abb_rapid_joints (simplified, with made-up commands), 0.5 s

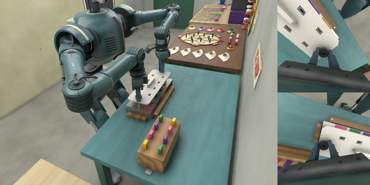R joints 78 49 -84 135 -97 93 58, 310 -152 113, 0 1 -100, -45 89 1, 28. L joints 94 46 -101 134 86 -83 -58, 316 145 113, 2 1 -100, -57 82 0, 28. Torso joints 373. Base. Camera 645 -785 627, -38 73 -57, 90 43 -5
T_ROB_R: MoveAbsJ [78.2,49.0,-83.8,134.6,-97.2,93.0,58.4], v10, fine, tool0;
T_ROB_R: g_MoveTo 28.4;
T_ROB_L: MoveAbsJ [94.4,46.2,-100.9,133.6,85.9,-82.7,-57.9], v10, fine, tool0;
T_ROB_L: g_MoveTo 28.4;
Set_torso [373.0];
Set_base [0.0,0.0,0.0];

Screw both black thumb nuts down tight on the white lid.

T_ROB_R: MoveAbsJ [77.1,48.9,-82.3,134.3,-97.0,93.7,121.1], v20, fine, tool0;
T_ROB_R: g_MoveTo 23.6;
T_ROB_L: MoveAbsJ [96.1,45.7,-102.4,133.4,86.9,-82.1,-120.8], v20, fine, tool0;
T_ROB_L: g_MoveTo 23.5;
Set_torso [371.7];
